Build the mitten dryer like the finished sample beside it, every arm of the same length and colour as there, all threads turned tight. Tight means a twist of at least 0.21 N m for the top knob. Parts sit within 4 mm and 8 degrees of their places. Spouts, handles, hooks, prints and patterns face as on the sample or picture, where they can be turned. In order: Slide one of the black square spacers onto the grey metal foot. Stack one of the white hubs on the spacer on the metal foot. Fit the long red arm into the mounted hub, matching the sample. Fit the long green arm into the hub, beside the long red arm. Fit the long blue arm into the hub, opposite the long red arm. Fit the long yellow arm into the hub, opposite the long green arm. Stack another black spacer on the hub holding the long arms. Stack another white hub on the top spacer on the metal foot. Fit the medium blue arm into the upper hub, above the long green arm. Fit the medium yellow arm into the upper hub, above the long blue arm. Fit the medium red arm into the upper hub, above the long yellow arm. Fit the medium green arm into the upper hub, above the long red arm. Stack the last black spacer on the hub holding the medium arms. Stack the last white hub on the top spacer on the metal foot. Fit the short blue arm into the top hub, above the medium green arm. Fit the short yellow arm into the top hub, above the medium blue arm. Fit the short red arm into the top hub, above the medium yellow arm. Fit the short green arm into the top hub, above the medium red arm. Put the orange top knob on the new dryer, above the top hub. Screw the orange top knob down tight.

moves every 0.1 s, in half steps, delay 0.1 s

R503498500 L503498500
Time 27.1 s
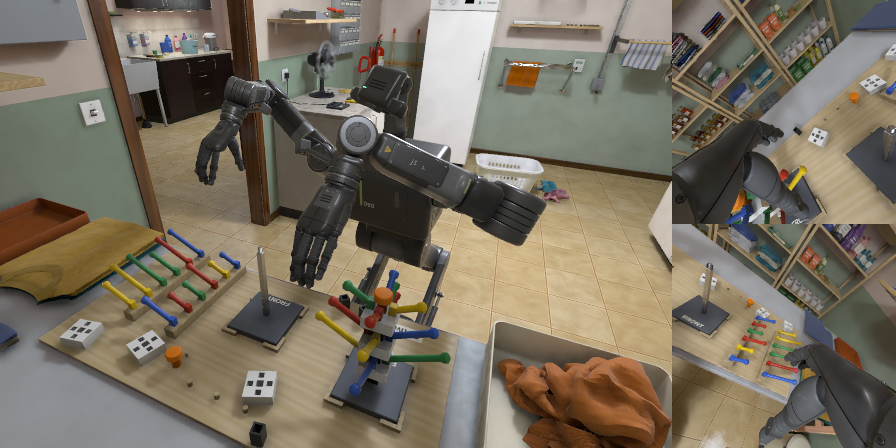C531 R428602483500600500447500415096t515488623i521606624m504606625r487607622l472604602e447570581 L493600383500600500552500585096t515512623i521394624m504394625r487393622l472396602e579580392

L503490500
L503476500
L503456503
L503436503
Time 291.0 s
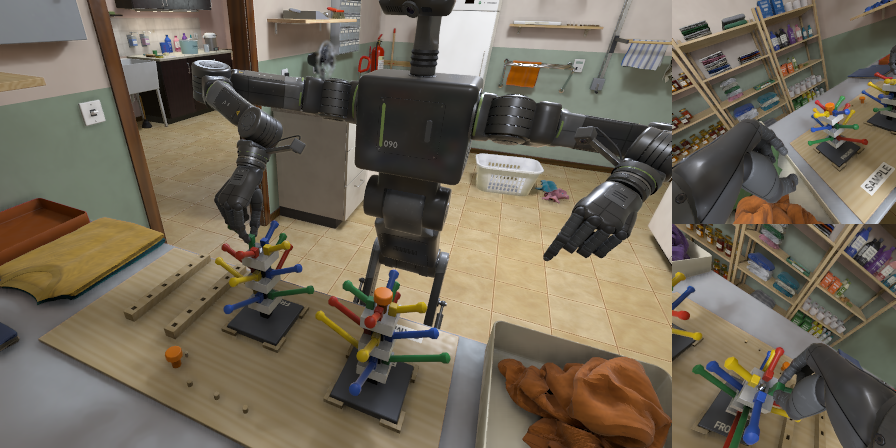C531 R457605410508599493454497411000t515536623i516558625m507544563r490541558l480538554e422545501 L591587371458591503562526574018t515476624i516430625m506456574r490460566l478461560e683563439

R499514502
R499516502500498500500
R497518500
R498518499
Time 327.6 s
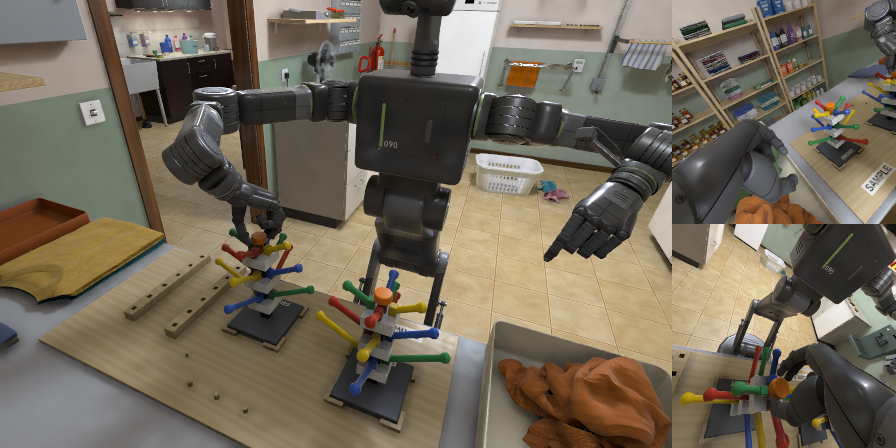C531 R463604408501600500571499571034t515522624i524571625m506572625r490540566l478539560e435554462 L591587371459591503562526574018t515476624i516430625m506456574r490460566l478461560e683563439

R497496503499424504500e535442467
R496498505500452503500e524460481
R495498503500480500500
R496500502500494500500
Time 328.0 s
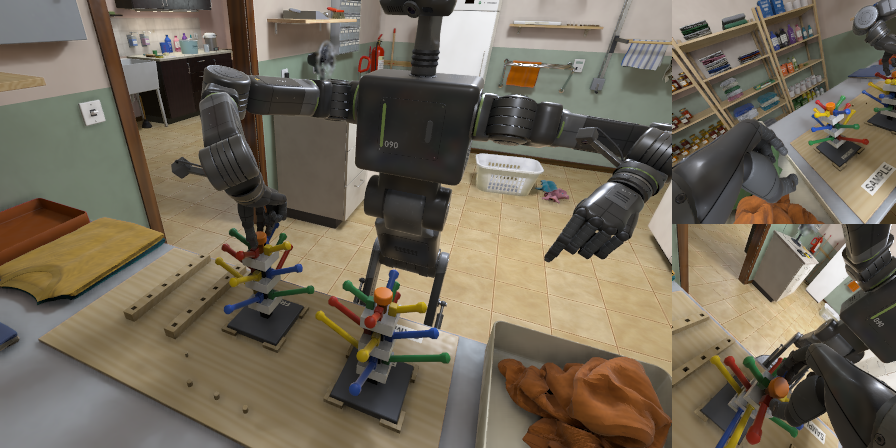C531 R463604408500600500522500598034t515522624i524571625m506572625r490540566l478539560e442543454 L591587371458591503562526574018t515476624i516430625m506456574r490460566l478461560e683563439

hold
hold
R502498501500502500500t500502500i500499500m500498500
R502498501500504500500t500505500i500496500m500495500
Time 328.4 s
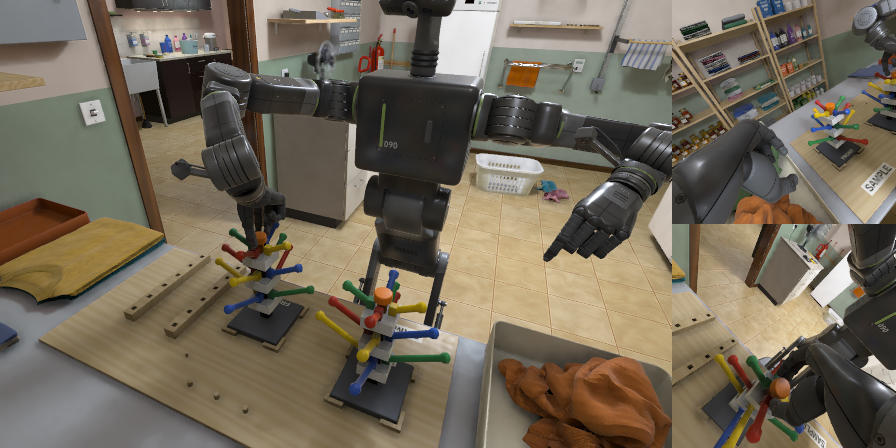C531 R462604408500600500519500598034t515522624i524571625m506572625r490540566l478539560e443542454 L591587371458591503562526574018t515476624i516430625m506456574r490460566l478461560e683564439

R499498502500506500500
R497500503500510500500t500501500i499500500m500499500
R497500503500520500500t501511497i499496499m500496498r500500499l501500499
R497498503498536499500t502523493i498490497m500490496r500500497l501500497
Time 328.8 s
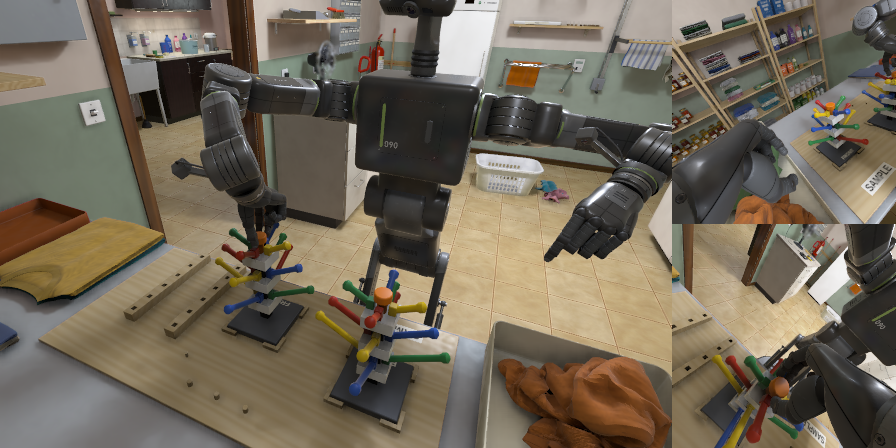C531 R463604407500600500523500597027t515526624i524568625m506568625r490540566l478539560e442542454 L591587371458591503562526574018t515476624i516430625m506456574r490460566l478461560e683564439

R497498503498566499500t503531488i498485496m499486494e478502523
R497498503500594500500r500500497
R497498503500610500500t505529489i498486496r500500497l501500498e458498561
R499498504498618499500t505526491i499487496m500488496l501500498
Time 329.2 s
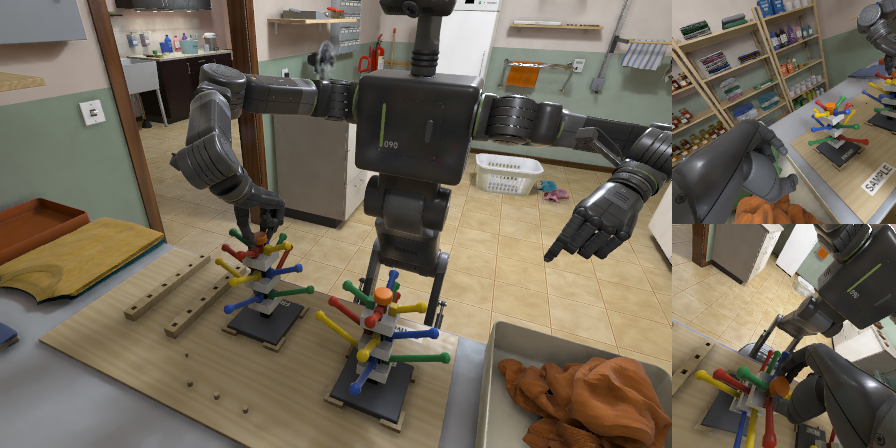C531 R462604407499600500562500578022t514529623i523567625m506566624r490540563l479539557e438543459 L591587371458591503562526574018t515476624i516430625m506456574r490460566l478461560e683563439

R499498504498620499500t504522493i499489497m500490497r500500497l500500498e448496594
R499498504498620499500t504518495i499491498m501492498r500500497l500500498
R499498504498620499500t504513496i499494498m500495498l500500498e460488605
R500498503498620499500t503509498i499495499m500496499r500501497l500501498
